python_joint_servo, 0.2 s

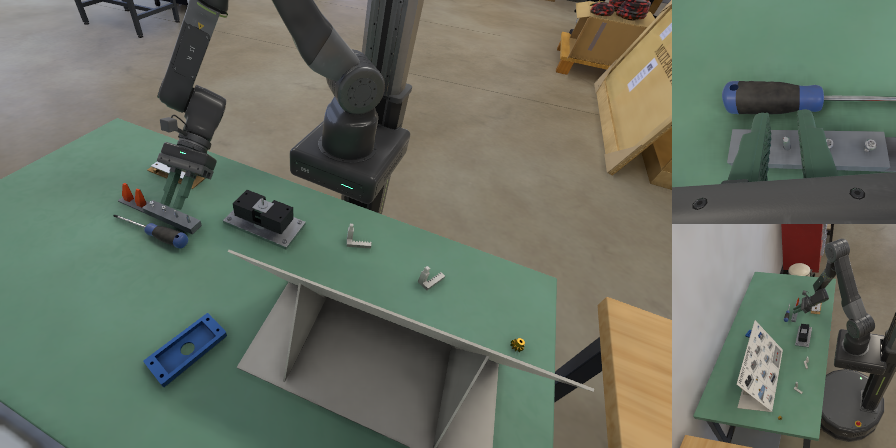R joints 46 46 105 99 40 38, 485 -223 62, 78 11 -62, 14 -99 0, 20. Torso joints 506. Base. Camera 852 330 612, -64 -28 -71, -46 88 7
arm.servo_j([0.806, 0.804, 1.827, 1.726, 0.704, 0.657])
arm.gripper.move(0.020)
torso.move(0.506)
base.move(0.000, 0.000, 0.000)

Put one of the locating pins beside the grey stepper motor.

arm.servo_j([0.808, 0.818, 1.826, 1.739, 0.707, 0.638])
